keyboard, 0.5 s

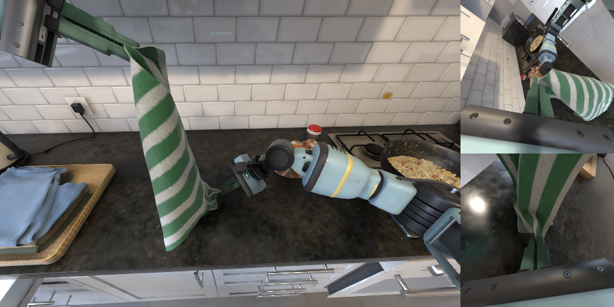R -18 439 321, -71 70 -1, -50 -50 70, 3. L -133 46 252, 85 50 18, -34 77 -53, 2. Base. Head 0 42. Camera 1410, 0 67 74, 100 0 0

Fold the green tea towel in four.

R> x2 L> x2
